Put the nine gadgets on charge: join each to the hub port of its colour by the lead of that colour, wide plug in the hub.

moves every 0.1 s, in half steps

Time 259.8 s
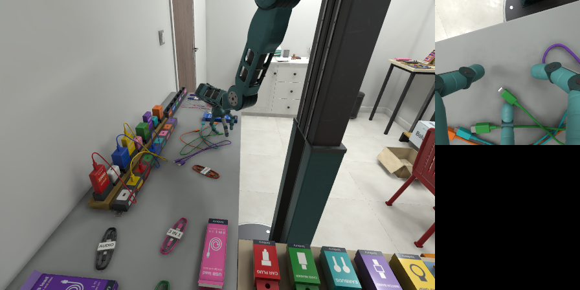C531 R512637509523597491423512437068t500458650i537521650m463521650e524569451

R515500481
R513500481
R513500481
R507492488
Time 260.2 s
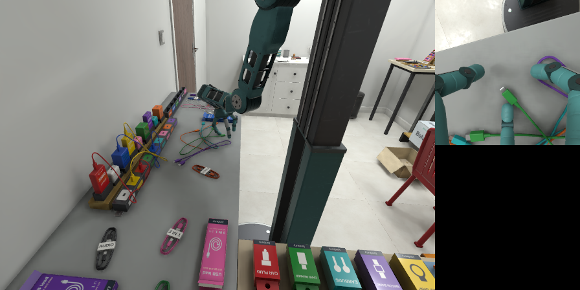C531 R515637505523597491423512437068t500458650i537521650m463521650e527571447

R504480494
R500460500
R500452500
R500464500
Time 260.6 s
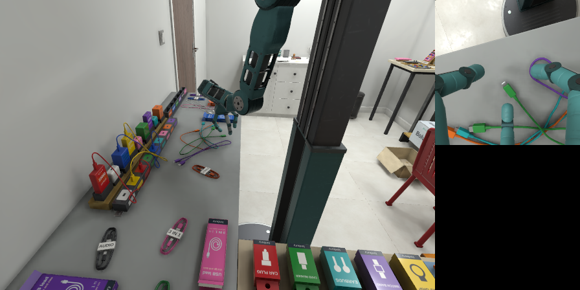C531 R516630505523597492423512437068t500458650i537521650m463521650e528571445

R500486498500500500500
hold
hold
R490504501505514490500t500502496i498499496m502499496
